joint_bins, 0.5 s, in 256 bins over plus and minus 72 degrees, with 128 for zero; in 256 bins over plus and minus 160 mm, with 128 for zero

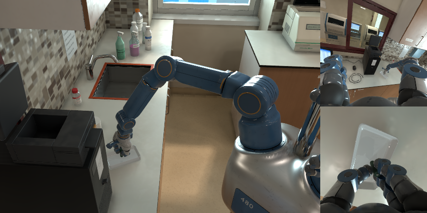R joints 79 67 22 73 -73 26 79, 261 -661 64, 5 -20 -98, -3 -98 20, 0, tips 0 -13 115, 16 9 119, -16 10 119. L joints -75 -54 -41 138 -9 22 75, 309 96 735, 49 -87 -7, -81 -48 34, 115, tips 0 72 116, 15 -71 117, -15 -71 117. Torso joints 544. Camera 764 192 1064, -53 -60 -60, -75 66 0

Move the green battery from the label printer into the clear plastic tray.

127 132 128 123 129 130 125 22 128 122 128 128 136 129 128 135 128 128 128 128 128 128 128 128 255 128 128 128 128 128 128 128 128 128 128
